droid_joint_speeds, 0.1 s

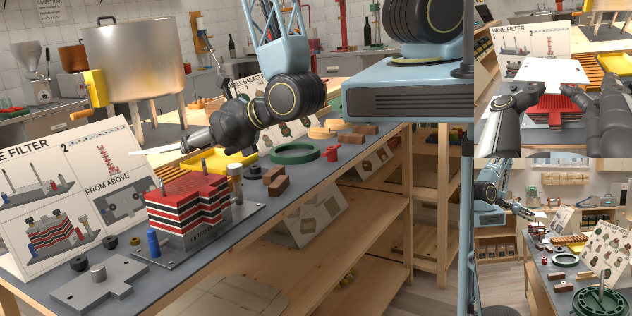R joints -46 42 23 140 71 -82 93, 462 344 230, 92 -9 -39, -15 -98 -13, 25, tips 0 -26 175, 30 102 174, 0 23 177, -30 95 176. Torso joints 659. Base. Camera -110 1036 472, 54 -79 -30, -84 -52 -13

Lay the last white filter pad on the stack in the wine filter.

[-0.28, 0.41, -0.10, -0.14, 0.13, -0.39, -0.05, 0.93, 0.000, 0.000, 0.000, 0.000, 0.000, 0.000, 0.000, 0.000, 0.000, 0.000, 0.000, 0.000, 0.002, 0.000, 0.000, 0.00]
